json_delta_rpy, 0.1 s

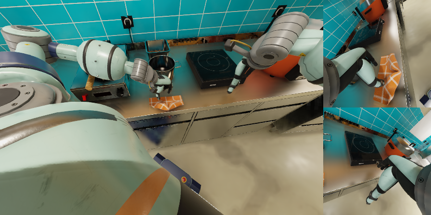R 539 7 1129, 0 0 -100, 100 0 0, 96, tips 15 -12 123, 21 106 124, 4 106 125, -13 107 122. L 436 265 978, 1 1 -100, -96 28 -1, 33, tips 15 -13 125, 15 -80 125, 7 -43 74, -10 -41 66. Camera 108 42 1433, 46 34 -82, 58 -81 -1

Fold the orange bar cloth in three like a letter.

{"left": {"position": {"x": 3.1, "y": 4.0, "z": 2.7}, "rotation": {"roll": 0.1, "pitch": 0.3, "yaw": -5.6}}}
